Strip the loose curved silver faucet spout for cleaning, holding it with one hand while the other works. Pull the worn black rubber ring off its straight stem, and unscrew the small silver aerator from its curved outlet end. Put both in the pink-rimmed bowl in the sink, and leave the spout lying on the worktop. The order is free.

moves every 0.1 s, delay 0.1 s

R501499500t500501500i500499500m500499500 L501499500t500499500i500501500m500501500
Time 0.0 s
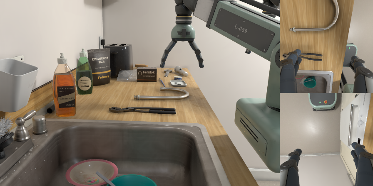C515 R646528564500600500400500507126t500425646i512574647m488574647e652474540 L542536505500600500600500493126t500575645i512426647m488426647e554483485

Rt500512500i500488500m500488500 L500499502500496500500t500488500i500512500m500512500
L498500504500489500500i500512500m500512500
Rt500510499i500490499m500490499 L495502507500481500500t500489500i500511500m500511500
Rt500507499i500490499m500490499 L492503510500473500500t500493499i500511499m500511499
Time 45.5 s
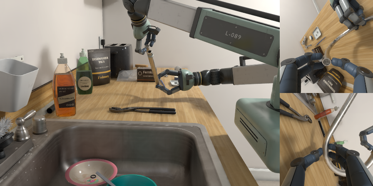C515 R521559522401509490489405530009t500485645i512512645m488511645e598547510 L509524540523574563454565440016t500519629i512484631m488488630e514485486

L502498500485446455500t500498499i500501499m500502499
Rt500531483m500475487 L501498500484444454500t500494496i500505496m500505497
L501498500484444454500t500490493i500509494m500508495
L501498500484444453500t500489493m500508496
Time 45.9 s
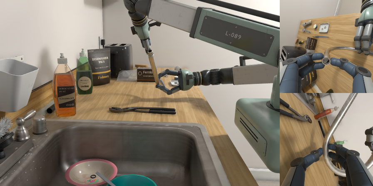C515 R521558523401509490489405530009t500485645i512512645m488511645e598547510 L509524540521574564529558424012t500517630i512485631m488489630e515486485

L502498500485444453500t500488493i500510495m500508496
L502498500484443453500
L502497500484443454500
L501497500484444454500
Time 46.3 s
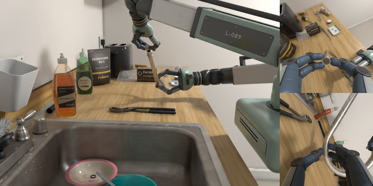C515 R521558523401509490489405530009t500485645i512512645m488511645e598547510 L509525540520574564590512458011t500516629i512485631m488490630e516486485

L501497500484444454500
L501497500484444453500
L501497501484443453500
L501497501484443453500
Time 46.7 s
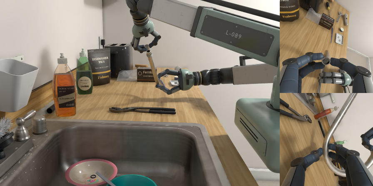C515 R521558523401509490489405530009t500486644i512512646m488511645e597547510 L509524540519576562588459523011t500516629i512485631m488490630e516485486

L501497501484444454500
L501497500485444454500
L501498500485444454500
L501498500485443453500
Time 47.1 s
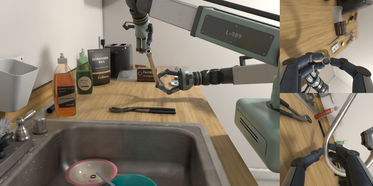C515 R521558523401509490489405530009t500486644i512512646m488511646e597547510 L509524540519577561524436573011t500516629i512485631m488490630e516484487

L501498500485447456500t500492495i500509495m500506497
L501498500490463469500t500497498i500503498m500502499
L501499500495482485500t500501500i500499500m500499500
L501499500499496497500t500503500i500497500m500497500
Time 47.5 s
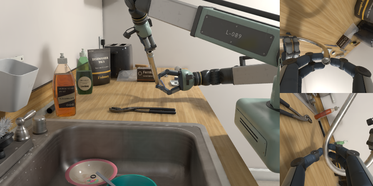C515 R521559522401509490488405530009t500485645i512512645m488511646e597547510 L509524540521577560450456574012t500516629i512485631m488490630e515484487

L501499500501505504500t500505500i500495500m500495500
L502499500506521518500t500507500i500493500m500489500
L502499500511538531500t500504500i500496500m500491500
L502498499514550542500t500501500i500499500m500495500
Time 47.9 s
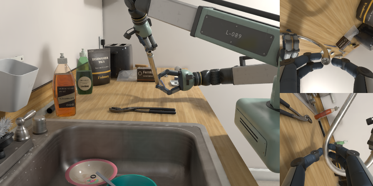C515 R521559522401509490488405530009t500485645i512512645m488511646e597547510 L509524540521577560453454575021t500521629i512480631m488484630e515484487

L501498499515555546500
L501498500516557547500
L502499500516557547500
L502499500516557547500
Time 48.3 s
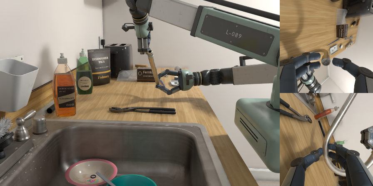C515 R521559522401509490489405530009t500485645i512512645m488511646e598547510 L509524540519577561528436571026t500522629i512479631m488479630e516484487

L502499499516557548500
L501499499516557548500
L501499500516557547500
L501499500516557547500
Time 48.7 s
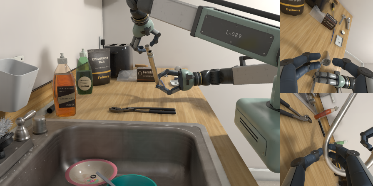C515 R521559522401509490489405530009t500485645i512512645m488511646e598547510 L509524540518576563591462519026t500522629i512479631m488479630e516484486

L501499500516557547500
L501499500516557548500
L501498500516557548500
Rt500531482i500473485 L501498500516557547500
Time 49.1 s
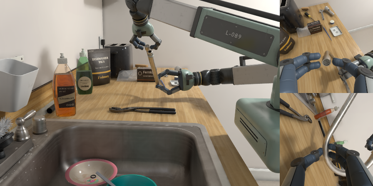C515 R521559522401509490489405530009t500485645i512512645m488511646e598547510 L509524540519574564587517454026t500522629i512479631m488479630e516485485

L501498500516558547500
L501499500516558547500
L501499500516557548500
L501499499516557548500
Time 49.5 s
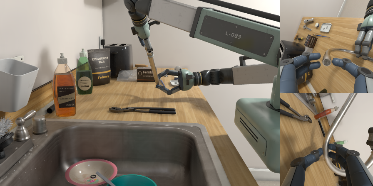C515 R521559522401509490489405530009t500485645i512512645m488511646e598547510 L509524540522574564521561423026t500522629i512479631m488479630e515485485

L501499499516557547500
L501498500516557547500
L501498500516557547500
L501498500516557548500
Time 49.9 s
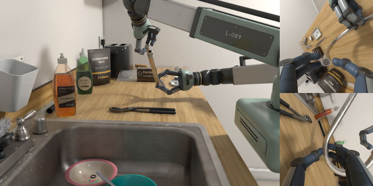C515 R521559522401509490489405530009t500485645i512512645m488511646e598547510 L509524540523574563440562449026t500522629i512479631m488479630e514485486

L502498500516557548500
L502499500516557547500
L502499500515554545500
L501499500511539532500
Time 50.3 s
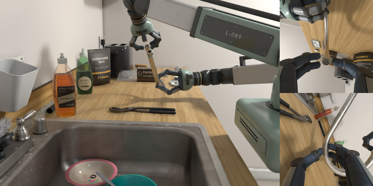C515 R521559522401509490489405530009t500485645i512512645m488511646e598547510 L509524540523576561403519513026t500522629i512479631m488479630e514484487

hold
L501498500502508506500
hold
hold
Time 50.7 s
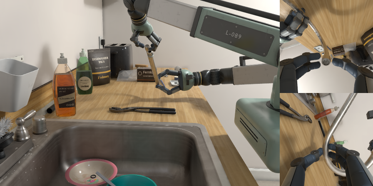C515 R521559522401509490489405530009t500485645i512512645m488511646e598547510 L509524540523576561412490546026t500522629i512479631m488479630e514484487

hold
L502498500500498499500t500494500i500510499m500510500
L502498500499497498500
L502498500499496497500t500494500i500505500m500505500
